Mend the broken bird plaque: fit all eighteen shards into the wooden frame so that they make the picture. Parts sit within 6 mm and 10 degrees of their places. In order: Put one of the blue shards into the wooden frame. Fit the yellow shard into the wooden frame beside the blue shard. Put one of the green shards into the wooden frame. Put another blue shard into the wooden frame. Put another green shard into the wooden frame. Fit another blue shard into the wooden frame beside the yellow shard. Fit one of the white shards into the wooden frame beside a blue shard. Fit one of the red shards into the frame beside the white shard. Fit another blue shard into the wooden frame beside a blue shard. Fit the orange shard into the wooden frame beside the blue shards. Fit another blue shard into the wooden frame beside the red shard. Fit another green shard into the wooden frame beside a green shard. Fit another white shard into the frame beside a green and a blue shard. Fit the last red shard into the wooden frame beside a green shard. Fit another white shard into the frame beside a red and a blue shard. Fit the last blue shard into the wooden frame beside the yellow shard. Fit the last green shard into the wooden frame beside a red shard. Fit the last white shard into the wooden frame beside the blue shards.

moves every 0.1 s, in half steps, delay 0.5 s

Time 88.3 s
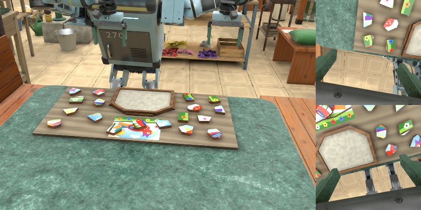C530 R457604550500600500401500515110e385562574 L575602554500600499401500515110e606562623

hold
B500502501
B499507502
B498514504
B498521506
B497527507
B497531508
B497533509
B497532509
B496530508
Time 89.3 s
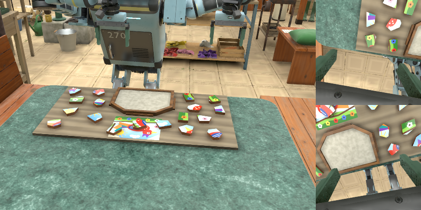C530 R463604550500600500401500513110e392562573 L581601555500600499401501514110e612562624

B497528507
B497524507
B498517505
B499510503
hold
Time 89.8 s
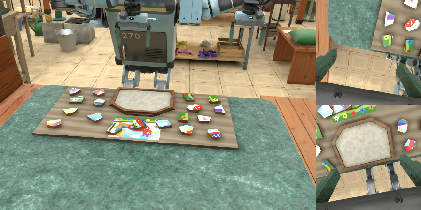C530 R485604549500600500401500510110e412562570 L603602558500600499401500510110e630562629

hold
hold
hold
hold
hold
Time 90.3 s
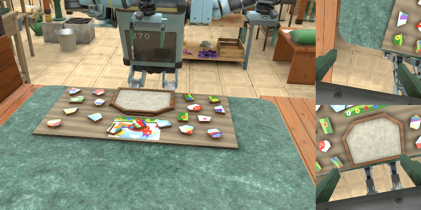C530 R495604549500600500400500509110e422562569 L613602560500600499400500509110e639562631

L500502500
L503508500500496500500
L504518498500494503500
L505528497500492506500e508526499
L507538495500490506500e511536496
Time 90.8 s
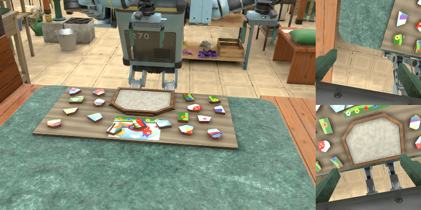C530 R495604549500600500400500509110e422562569 L612602560500600499400500509110e639562631

L507546492500488506500e511540496
L502552491500488506500e511548491
L496560489503488505500e512556489
L489564485503488505500e509552484
L482568482503488505500e505552475
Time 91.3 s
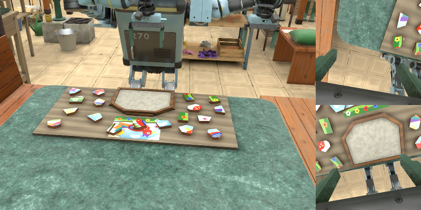C530 R495604549500600500400500509110e422562569 L613608559497600500400497503110e640567631

L473570479503490505500e505558470
L463570476503492505500
L454566474503496503500
L448564474503498500500e492548454
L444556473e489536454
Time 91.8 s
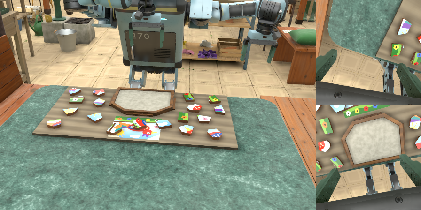C530 R495604549500600500400500509110e422562569 L612624556491600501401491491110e643581626

L441548470500500497500e485530447
L441546473500502494500e482526445
L444538476498504493500e481520449
L447532478498504493500e479516451
L452526480497504495500e481510457
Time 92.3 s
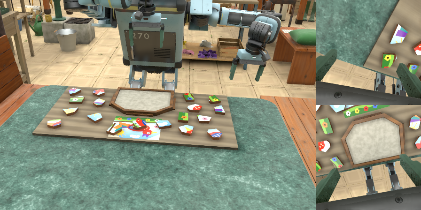C530 R495604549500600500400500509110e422562569 L599642548489599503401490486110e641595614

L459520483497504495500e483506464
L466516487497504495500e483500467
L472512489497504495500e487498473
L480508493498504496500e489500480
L488504495498502496500e492500485
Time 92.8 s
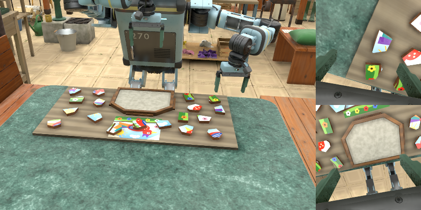C530 R495604549500600500400500509110e422562569 L584652542495600502401495489110e635601600

L494502498
hold
hold
hold
L503514500500500500460
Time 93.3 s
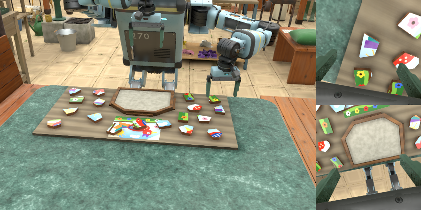C530 R495604549500600500400500509110e422562569 L577655539500600500400500492110e632601594

L503528500499500502460
L501540498499500502460
L500546500500500500460
L500546500
L500542500
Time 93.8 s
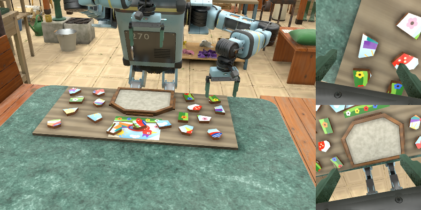C530 R495604549500600500400500509110e422562569 L577656539500600500400500492107e631601593

L500534500
L500526500
L500514500
L500508500
hold
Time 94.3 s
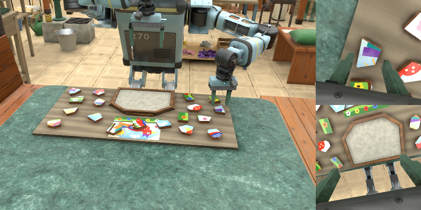C530 R495604549500600500400500509110e422563569 L577668539500600500400500492052e631605594

hold
hold
R500500500500500500460 L500500500500500500460
R500500500500500500460 L500500500500500500460
R500500500500500500460 L500500500500500500460
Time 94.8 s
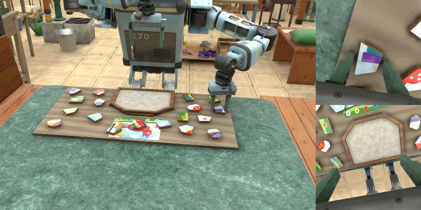C530 R495604549500600500400500509110e422563569 L577672539500600500400500492052e631606594

R500500500500500500460 L500500500500500500461
hold
hold
hold
hold
R496502499500502500500 L500490500
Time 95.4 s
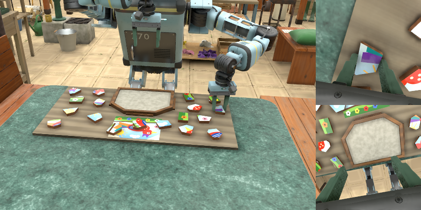C530 R495604549500600500400500509066e422563569 L577672539500600500400500492039e631606594

R490508497500504500500 L500474500
R477516493500510500500 L494464500500504500500
R462526489500516500500 L486464501500512500500
R446538486500522500500 L469470502500526500500
R432550481500528500500 L449480507500542500500e482496472
R423556479500532500500 L428488510500560500500
